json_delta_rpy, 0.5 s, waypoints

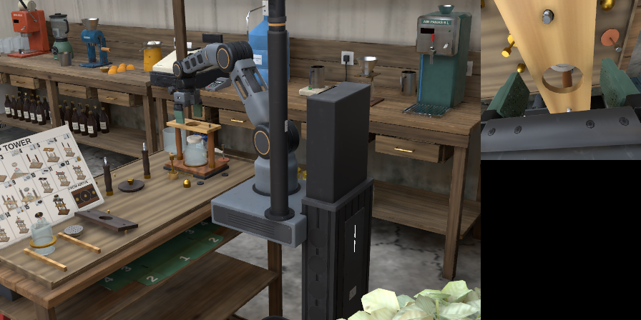R 565 -156 225, -3 0 -100, 1 -100 0, 94. Base. Camera -904 1451 833, 57 -75 -34, -80 -60 -4

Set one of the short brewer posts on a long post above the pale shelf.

{"arm": {"position": {"x": 28.4, "y": 95.9, "z": 20.0}, "rotation": {"roll": 0.0, "pitch": -3.9, "yaw": 33.5}}}
